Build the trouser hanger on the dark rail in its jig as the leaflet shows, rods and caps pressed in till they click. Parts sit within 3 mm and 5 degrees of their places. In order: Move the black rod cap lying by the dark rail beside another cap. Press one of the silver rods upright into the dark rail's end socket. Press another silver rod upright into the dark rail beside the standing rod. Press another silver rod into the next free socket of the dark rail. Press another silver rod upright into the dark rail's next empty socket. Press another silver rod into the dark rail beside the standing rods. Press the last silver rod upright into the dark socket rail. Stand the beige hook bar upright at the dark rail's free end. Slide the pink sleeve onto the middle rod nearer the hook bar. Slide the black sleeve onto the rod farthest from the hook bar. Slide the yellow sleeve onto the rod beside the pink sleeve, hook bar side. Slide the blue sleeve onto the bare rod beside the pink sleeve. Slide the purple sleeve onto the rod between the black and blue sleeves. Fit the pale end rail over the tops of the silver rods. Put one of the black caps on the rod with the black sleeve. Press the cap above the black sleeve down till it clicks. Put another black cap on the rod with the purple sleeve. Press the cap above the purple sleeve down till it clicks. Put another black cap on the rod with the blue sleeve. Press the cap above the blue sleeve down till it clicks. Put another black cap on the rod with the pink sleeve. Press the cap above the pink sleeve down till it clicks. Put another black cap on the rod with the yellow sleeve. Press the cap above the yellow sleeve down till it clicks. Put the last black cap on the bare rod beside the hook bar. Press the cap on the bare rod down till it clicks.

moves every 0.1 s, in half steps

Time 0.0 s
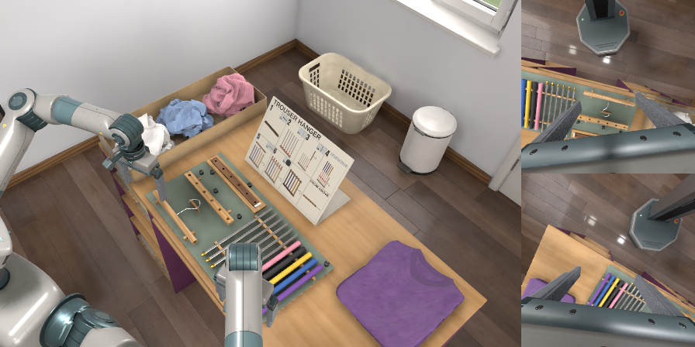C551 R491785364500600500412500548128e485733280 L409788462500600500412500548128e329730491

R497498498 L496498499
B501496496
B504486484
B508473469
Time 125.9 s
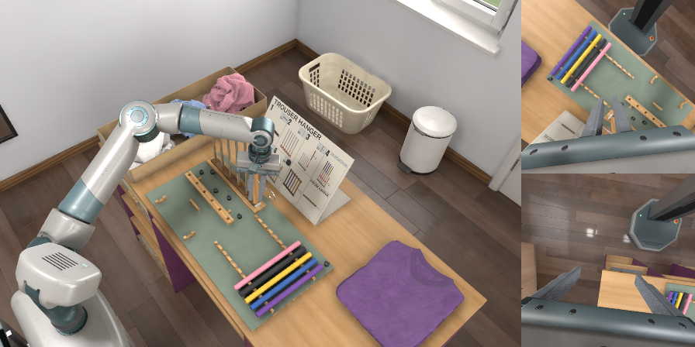C551 R531785286500600500438500578128e494734211 L495802462492599485401493510020e415725474

L496582415486546503500
L496582415488546502500e543550494
L497582417488548502500e544548489
L497582417487548501500
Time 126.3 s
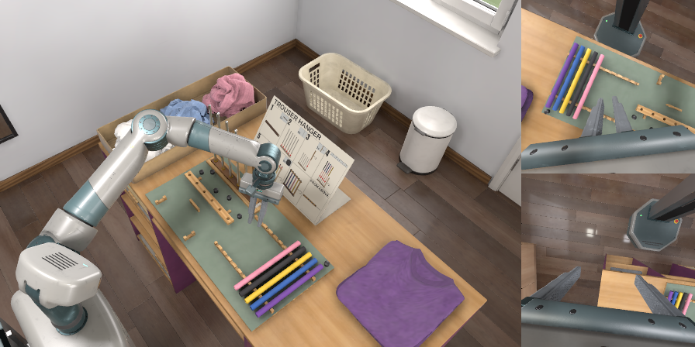C551 R531785285500600500438500578128e494734211 L495816448485597481407493537020e421733474

L497582417487548501500
L495582418487548501500
L496582420487548501500
L496586420488548502500
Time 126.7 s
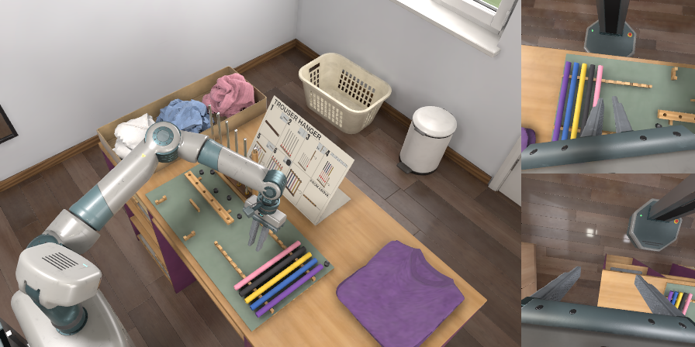C551 R531785286500600500438500578128e494734211 L495830434479595479421496562020e428743472

L497588421488546502500e555562467
L497586435489536501500
L497578454493526499500
L497554474
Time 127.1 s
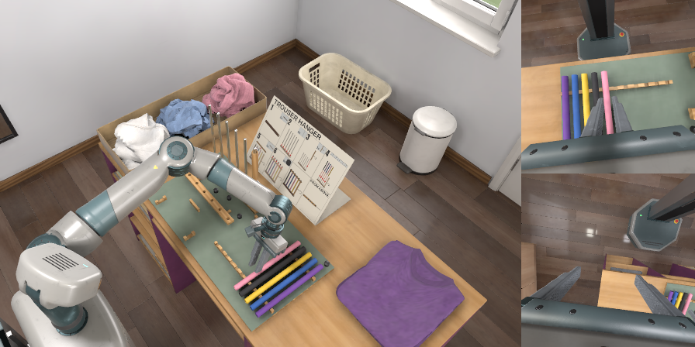C551 R531785285500600500438500578128e494734211 L495845423473594478436499577020e437753467

L496528489499508498500
hold
hold
hold
L498498501
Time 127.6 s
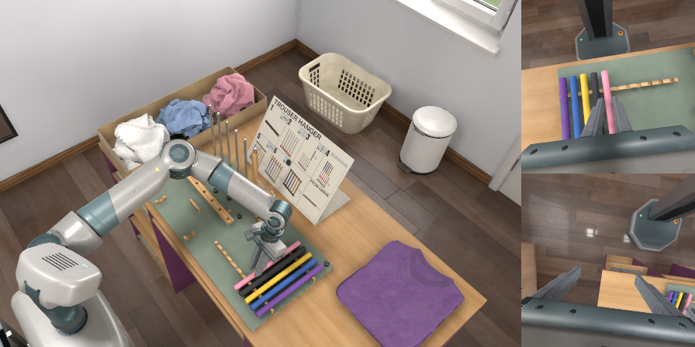C551 R531785285500600500438500578128e494734211 L495847422473594479438500578020e438755466

hold
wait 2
L498508501
L498518501
L498524501
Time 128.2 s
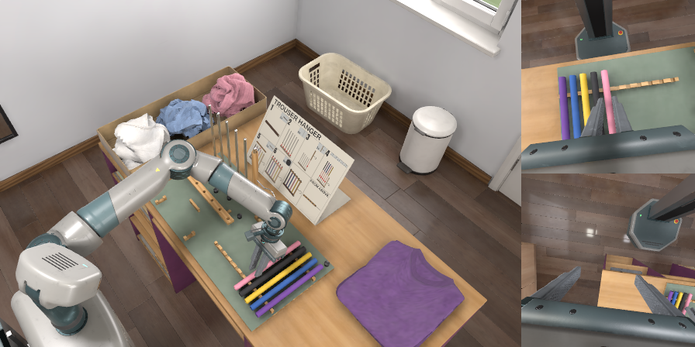C551 R531785285500600500438500578128e494734211 L495848423473594479438500578020e438756466

L497526502
L497524502
L497524499
L497516499
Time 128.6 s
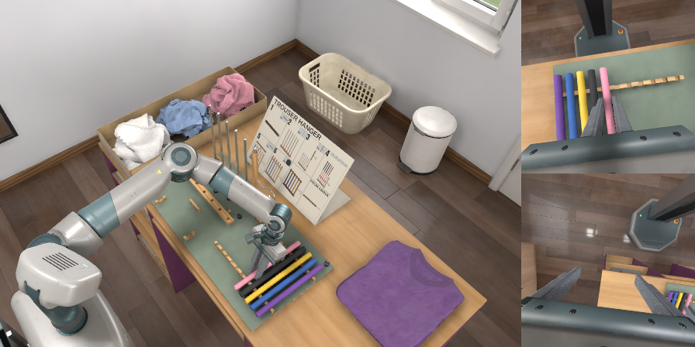C551 R531785286500600500438500578128e494734211 L495853423473594479438500578020e438759466

hold
hold
hold
L498498501500498500493
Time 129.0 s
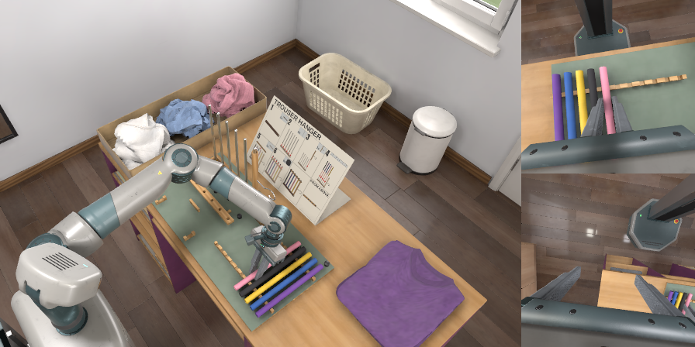C551 R531785285500600500438500578128e494734211 L495854423473594479438500578020e438760466

hold
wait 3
L496498500500500500500
hold
hold
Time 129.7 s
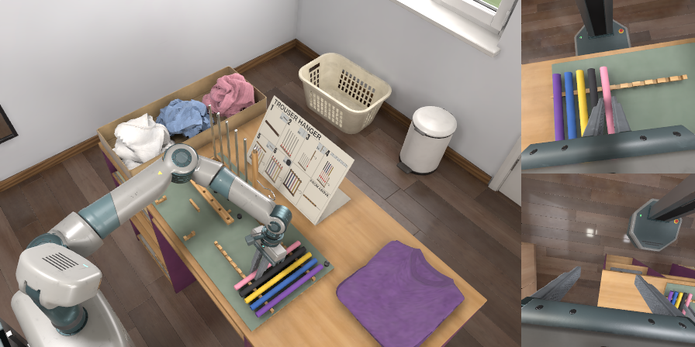C551 R531785285500600500438500578128e494734211 L495854423473594479437500578017e438760466

L497468506501500497500
L494438517504500495500e484452509
L491408542512500484500e463420523
L488396564518500476500e441402534
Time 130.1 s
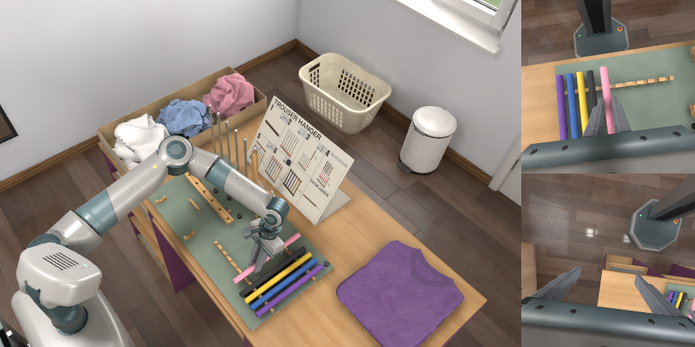C551 R531785286500600500438500578128e494734211 L494844427478596482437500578017e435753468

L486392584524500470500
L484392594527500466500
L483392599529500465500
L483392599528500464500
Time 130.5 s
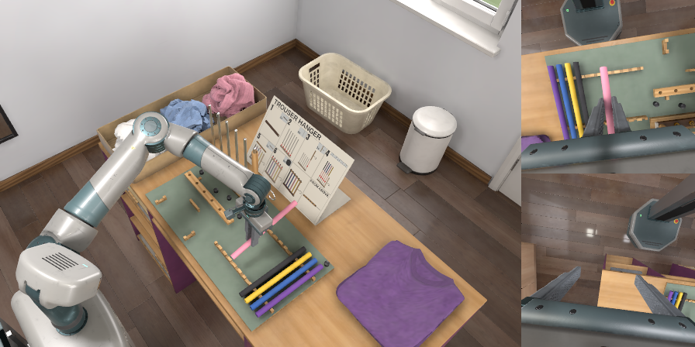C551 R531785286500600500438500578128e494734211 L492828440495600496437500578017e421737476

L483392599528500464500e397420529
L483392599529500463500
L484390601529500463500
L484390601529500463500
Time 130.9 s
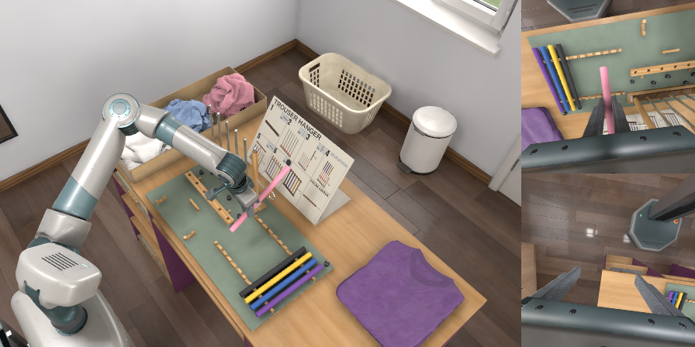C551 R531785285500600500438500578128e494734211 L490808459519597514437501578017e402724480

L482390602529500463500
L482392602531500462500e394466516
L481392605531500462500
L480392603531500462500
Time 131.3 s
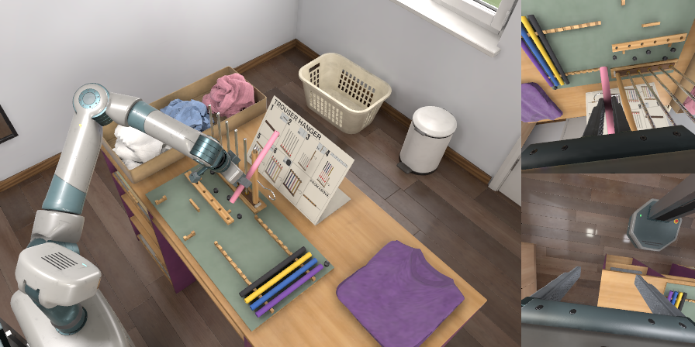C551 R531785286500600500438500578128e494734211 L487790477539587531438501578017e383718484

L480392603531500462500
L479394601531498462500e399506513
L480394603531498462500e406512512
L479394601531498462500e410522512
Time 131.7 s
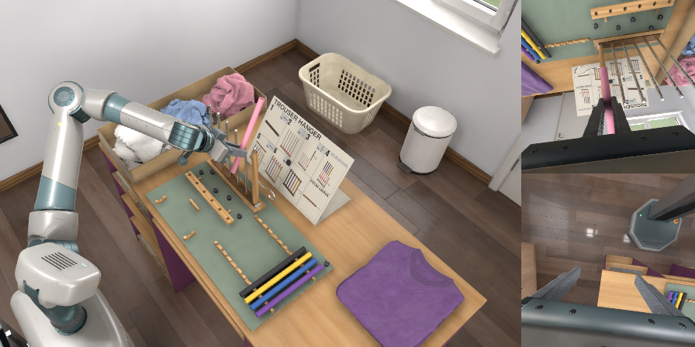C551 R531785286500600500438500578128e494734211 L484772494557569545437500578017e366719486

L479396601531500462500e417532512
L478396600531500462500e419536511
L477400598529500463500
L477410589529500465500
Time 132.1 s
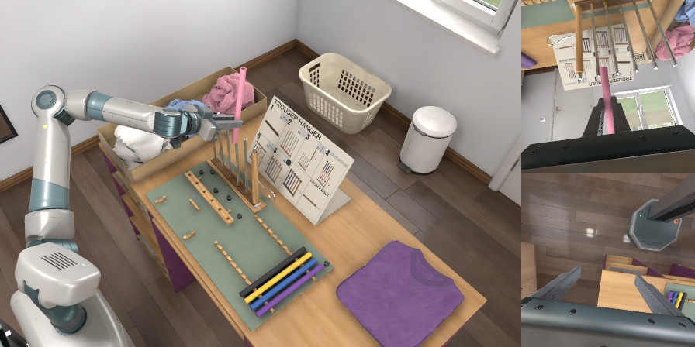C551 R531784286500600500438500578128e494734211 L481756510569547555438500578017e352724488

L481448568521500472500
L487486542515500482500
L493508520
hold
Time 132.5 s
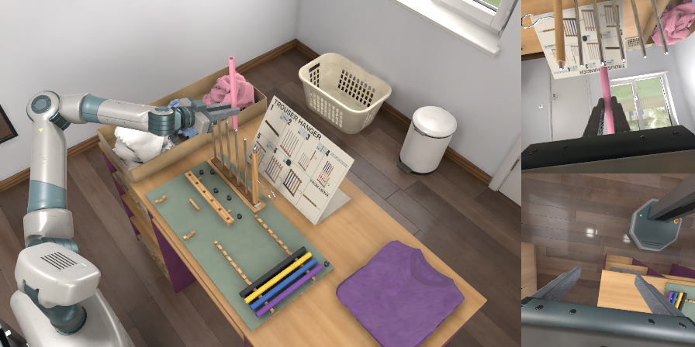C551 R531784286500600500438500578128e494734211 L479752518573535558438500578017e345731490

hold
hold
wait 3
L500502500499500498500
L499508498
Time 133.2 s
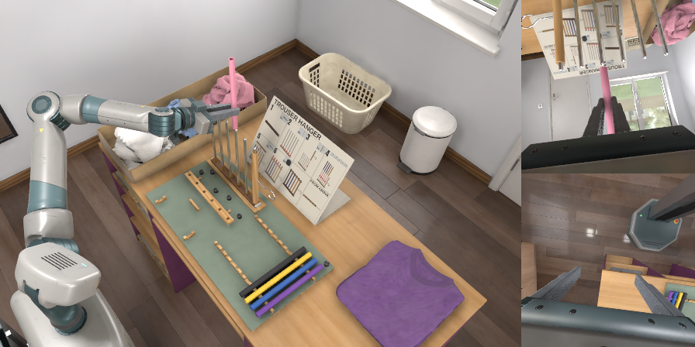C551 R531784286500600500438500578128e494734211 L479753518573535558438500578017e345732490

L499520498
L499532498
L497552499e504520507
L497570499e503528510
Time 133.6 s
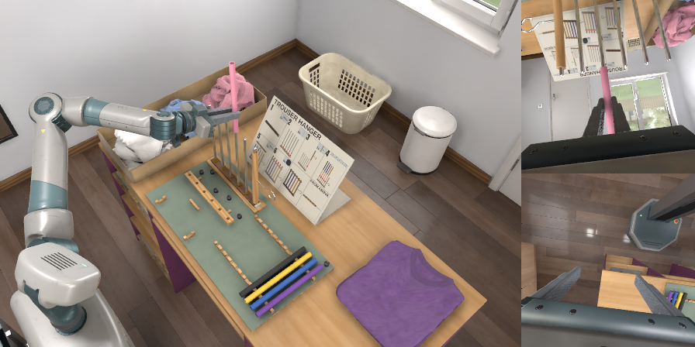C551 R531784286500600500438500578128e494734211 L479758518573535558438501578017e345734491

L497594499e505540513
L497614499e513552515
L497626499e514560517
L497630499e516562516
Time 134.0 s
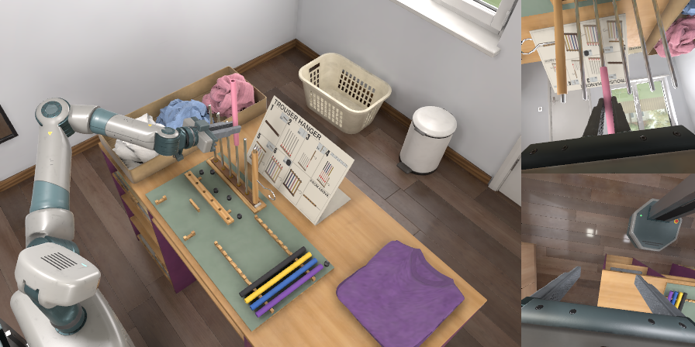C551 R531784286500600500438500578128e494734211 L479773518573535558438500578017e347742493

L497630499e518564515
L496632498e521566513
L496632498e525564511
L497632499e522566510
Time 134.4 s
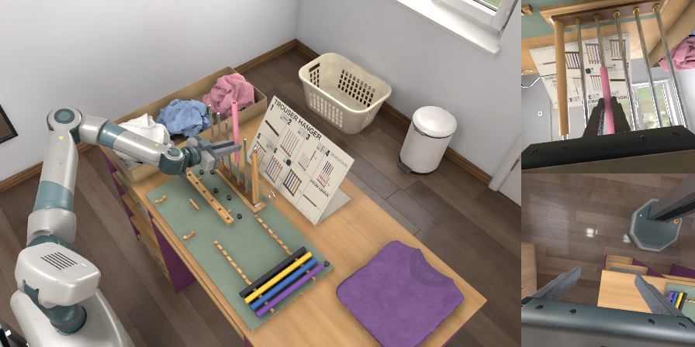C551 R531785286500600500438500578128e494734211 L479798518573535558438501578017e349752495

L497630499e526568509
L497628499e527564508
L497612499
L497592499
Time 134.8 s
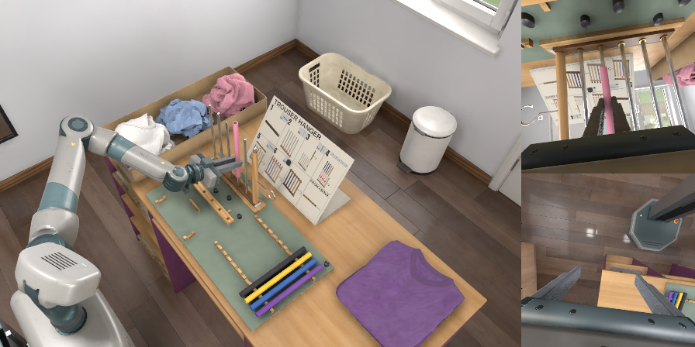C551 R531784286500600500438500578128e494734211 L479817518573535558438500578017e353763497

L497570499
L499550498
L499528498
hold
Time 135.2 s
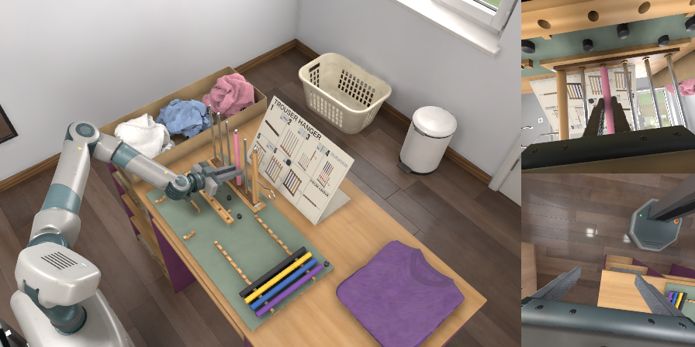C551 R531784286500600500438500578128e494734211 L479830518573535558438501578017e355769497

hold
L497498499
hold
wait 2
L497498499500500500510
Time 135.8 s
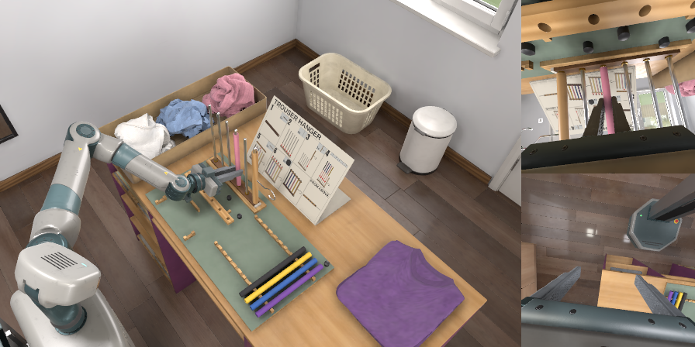C551 R531784286500600500438500578128e494734211 L479830518574535558438501578022e355769497

L497498499500500500509
hold
hold
hold
hold
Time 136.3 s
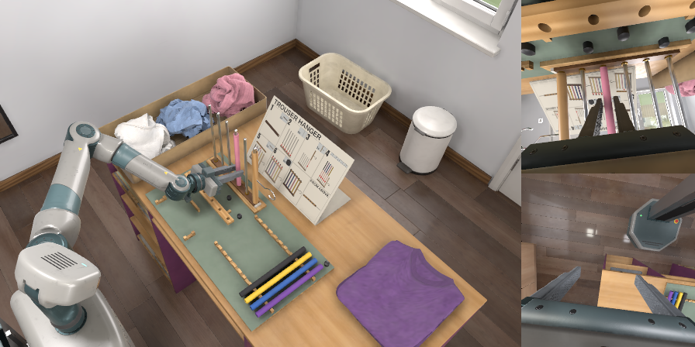C551 R531784286500600500438500578128e494734211 L479830518573535558438501578026e355769497

L483496487
L466494469e478498498
L453496442496500505500e474490499
L452498419491500512500e488480500
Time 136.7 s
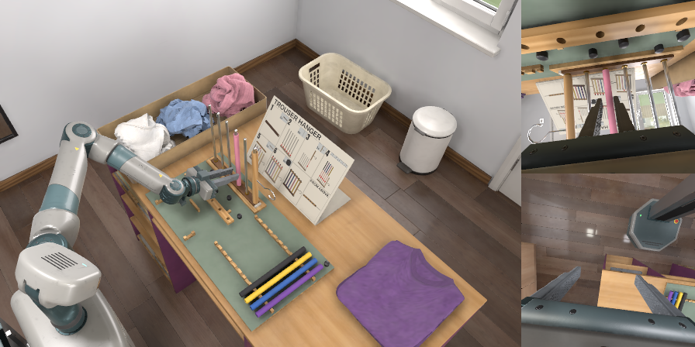C551 R531785286500600500438500578128e494734211 L474830512573536558438501578026e352769497

L476506405482500524500e523464501
L504512401475500533500e564452503
L525518398471500537500e593444502
L532520399470500540495e609440498
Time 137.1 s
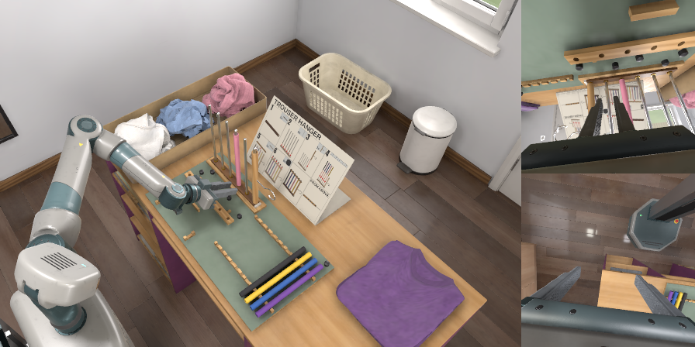C551 R531785286500600500438500578128e494734211 L475832496565556551438501578026e359762497

L532520399470500540500e617438491
L531516400470500540500e616438485
L530518398469500538500e616440478
L529516396469500538500
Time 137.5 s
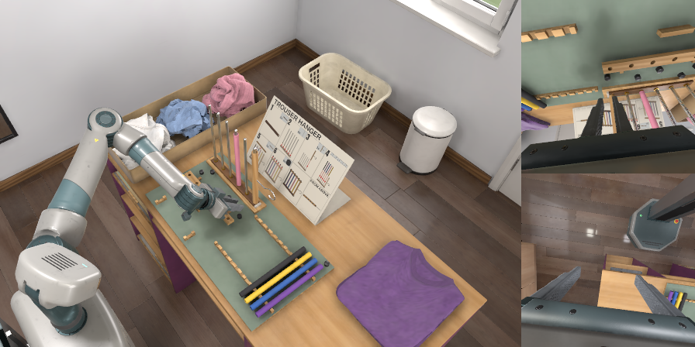C551 R531785286500600500438500578128e494734211 L480835479550577540437500578021e378752495

L530514398469500538500
L529514396467500539500
L527514397467500539500
L527512397469500538500e605482459
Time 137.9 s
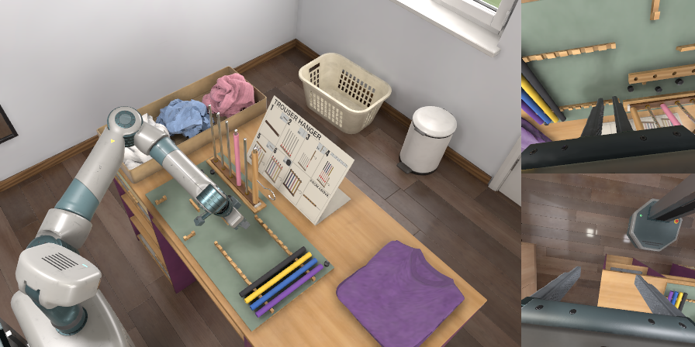C551 R531785285500600500438500578128e494734211 L486838462530592524437500578021e396746490

L527512397469500538500e605490454
L529510396469500538500
L528510395469500538500
L528508395469500538500
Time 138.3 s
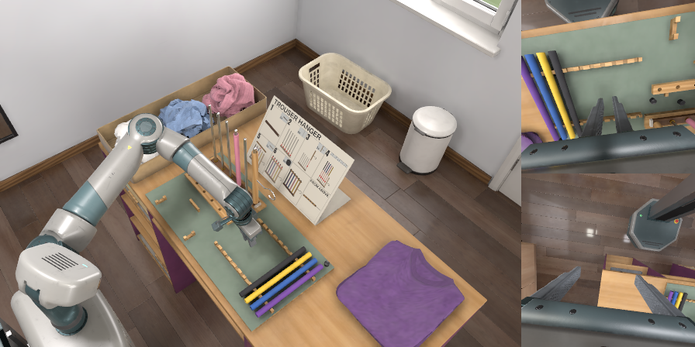C551 R531785285500600500438500578128e494734211 L491840445509599507437500578021e414745482

L526508396469500538500
L527506397469500538500
L527508397469500538500e594548435
L526510400470500536500e590554433
